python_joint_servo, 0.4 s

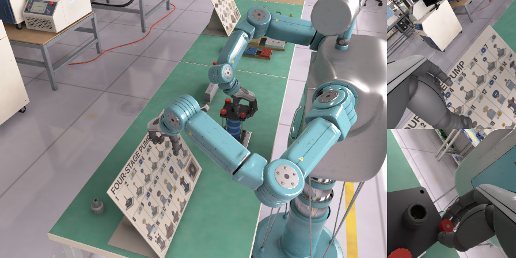R joints 108 -1 -115 84 -46 91 48, 340 -17 987, 0 0 -100, -90 -43 0, 18, tips 15 30 124, 24 63 126, 6 62 125. L joints 64 70 -37 96 88 -77 2, 506 386 1108, -5 -13 -99, -94 34 0, 44, tips 15 -6 124, 15 -87 125, 6 -44 74. Torso joints 336. Base. Camera 191 1106 1783, 24 -75 -62, -95 -30 0
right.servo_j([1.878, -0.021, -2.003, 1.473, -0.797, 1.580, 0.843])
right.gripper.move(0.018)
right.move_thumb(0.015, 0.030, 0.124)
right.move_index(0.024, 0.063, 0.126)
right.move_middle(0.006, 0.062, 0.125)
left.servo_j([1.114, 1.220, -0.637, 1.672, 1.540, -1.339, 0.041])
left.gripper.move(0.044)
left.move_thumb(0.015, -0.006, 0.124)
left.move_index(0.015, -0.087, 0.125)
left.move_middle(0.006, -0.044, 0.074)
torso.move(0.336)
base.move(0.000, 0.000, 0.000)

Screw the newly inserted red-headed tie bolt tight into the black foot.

right.servo_j([1.895, 0.192, -2.030, 1.612, -0.665, 1.231, 1.330])
right.gripper.move(0.002)
right.move_thumb(0.017, 0.046, 0.119)
right.move_index(0.022, 0.054, 0.123)
right.move_middle(0.006, 0.055, 0.122)
left.servo_j([1.114, 1.222, -0.637, 1.673, 1.541, -1.338, 0.041])
left.move_middle(0.006, -0.043, 0.074)
